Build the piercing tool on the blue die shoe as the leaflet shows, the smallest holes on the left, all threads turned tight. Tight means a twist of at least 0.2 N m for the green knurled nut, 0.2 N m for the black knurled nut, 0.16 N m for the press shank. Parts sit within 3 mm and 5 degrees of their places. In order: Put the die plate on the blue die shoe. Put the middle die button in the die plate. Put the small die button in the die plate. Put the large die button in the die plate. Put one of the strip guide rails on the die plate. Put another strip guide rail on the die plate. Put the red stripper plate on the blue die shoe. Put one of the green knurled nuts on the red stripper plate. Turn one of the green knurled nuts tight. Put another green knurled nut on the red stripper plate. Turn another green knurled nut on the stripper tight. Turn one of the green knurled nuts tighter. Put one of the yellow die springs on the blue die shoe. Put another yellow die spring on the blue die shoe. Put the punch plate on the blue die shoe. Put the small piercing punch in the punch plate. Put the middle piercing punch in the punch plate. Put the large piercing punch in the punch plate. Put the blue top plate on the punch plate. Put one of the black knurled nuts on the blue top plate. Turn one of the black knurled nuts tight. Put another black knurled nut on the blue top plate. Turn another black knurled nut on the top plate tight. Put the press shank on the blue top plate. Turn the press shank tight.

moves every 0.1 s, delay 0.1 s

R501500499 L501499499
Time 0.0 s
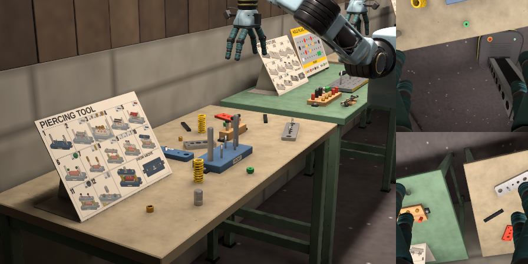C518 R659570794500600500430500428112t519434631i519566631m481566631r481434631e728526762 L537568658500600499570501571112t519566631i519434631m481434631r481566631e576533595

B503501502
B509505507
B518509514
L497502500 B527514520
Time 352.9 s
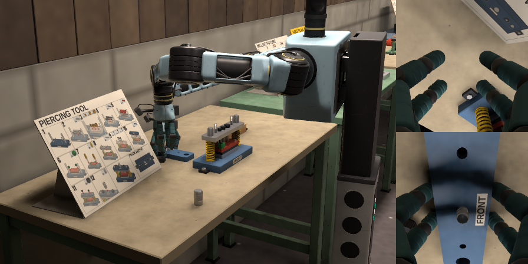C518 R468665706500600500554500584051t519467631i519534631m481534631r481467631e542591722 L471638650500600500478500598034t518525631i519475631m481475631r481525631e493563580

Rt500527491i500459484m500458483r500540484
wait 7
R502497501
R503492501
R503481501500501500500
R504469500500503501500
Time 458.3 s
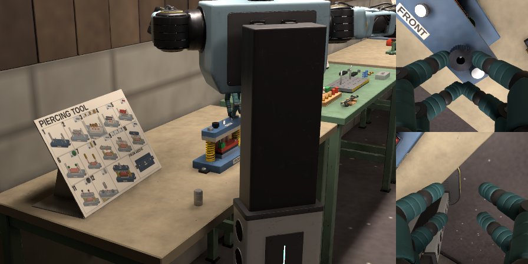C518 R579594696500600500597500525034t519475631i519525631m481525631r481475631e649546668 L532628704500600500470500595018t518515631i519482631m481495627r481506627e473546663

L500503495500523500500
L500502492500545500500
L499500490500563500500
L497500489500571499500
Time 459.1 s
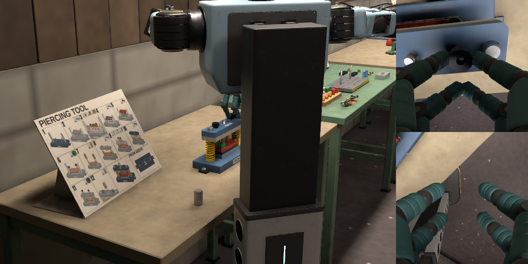C518 R579594696500600500597500525034t519475631i519525631m481525631r481475631e649546668 L532629699500600500571500571018t518515631i519482631m481495627r481506627e471547662

L488500496500575500500e492499499
L488500498500575500500e491499498
L488500501500575500500e492499498
L488500503500575500500
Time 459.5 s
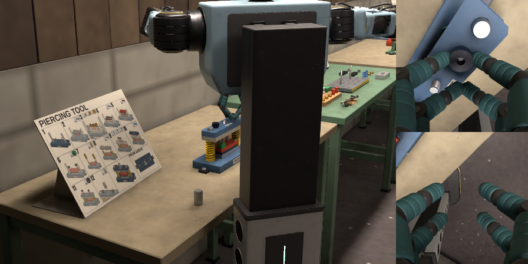C518 R579594696500600500597500525034t519475631i519525631m481525631r481475631e649546668 L529629698500600500600500496018t518516631i519482630m481495627r481506627e467546662

L489500505500576500500t500481493i499532483m500518490r500482490
L490500507500576500500
L492500509500575500500t501481492m500518489
L494500510500575500500i499530484m500517490r500483490
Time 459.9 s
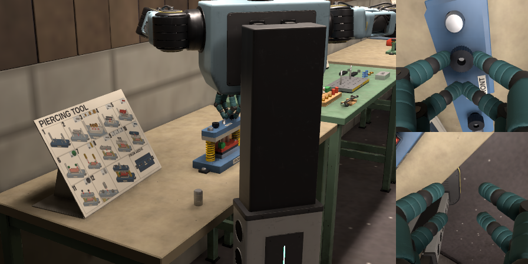C518 R579594696500600500597500525034t519475631i519525631m481525631r481475631e649546668 L525629699500600500564500423018t518517632i519483630m481495627r481506627e465546661

L496500510500575500500t500481492i499528485m500516490r500484491
L499500510500571500500t500486495i499522490m500512493r500488494
L500500507500552500500t500495498i500508497m500504498r500496498
L500499504500530500500t500501500i500499500m500499500r500501500
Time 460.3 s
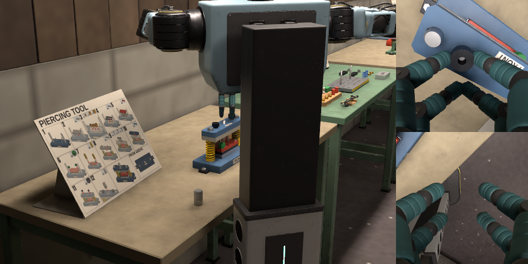C518 R579594696500600500597500525034t519475631i519525631m481525631r481475631e649546668 L524629703500600500489500401018t519517632i519483630m481495628r481506628e465547661

L500498502t500503500i500497500m500497500r500503500
L500496500500500500500t500504500i500495500m500495500r500505500
L499495497500478500500t500504500i500494501m500489502r500509502
L499495492500455500500t500502499i500498500m500489502r500510502
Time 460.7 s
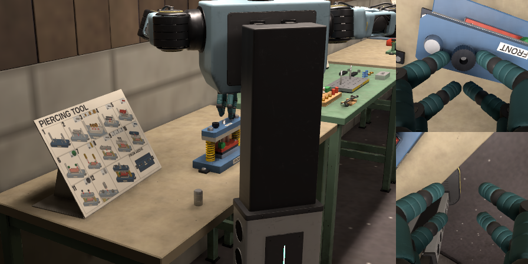C518 R579594696500600500597500525034t519475631i519525631m481525631r481475631e649546668 L524628704500600500474500403027t519522632i519479630m481491628r481510628e466548661

L500497489501438500500t500500499i500501500m500491502r500509502
L501498488501429501500m500494502r500506502e499493500
L503499488500426501500t500499500
L505499490500425500500r500502501
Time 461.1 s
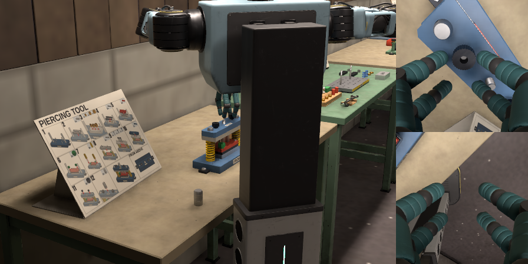C518 R579594696500600500597500525034t519475631i519525631m481525631r481475631e649546668 L524628701500600500539500408028t519522631i519478631m481480631r481520630e464546661

L508499491500425500500
L509500493500425500500m500499500r500501500
L509500495500426500500
L510500497501426500500
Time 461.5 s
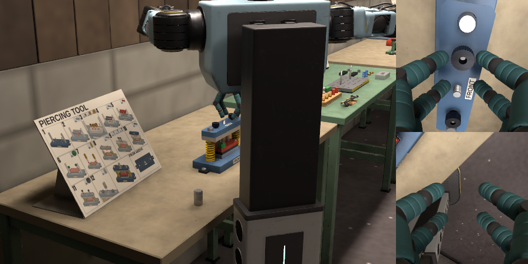C518 R579594696500600500597500525034t519475631i519525631m481525631r481475631e649546668 L527627699500600500590500457027t519522631i519479631m481479631r481521631e465545661

L510499499501425501500
L510499501500425501500
L509499504500425500500
L508499505500426500500e513500503
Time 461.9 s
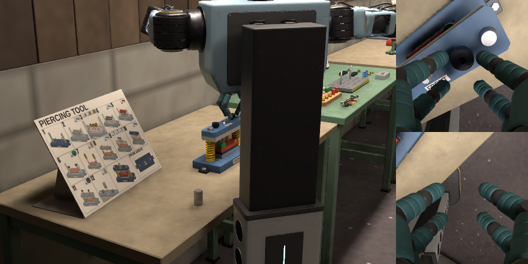C518 R579594696500600500597500525034t519475631i519525631m481525631r481475631e649546668 L530627699500600500588500547027t519522631i519479631m481479631r481522631e468545662

L506499507501425500500e511499502
L504500508501425501500e512499502
L502501509501425501500e512499502
L500503509500429500500t500495500i500504500m500505500r500495500e508503501
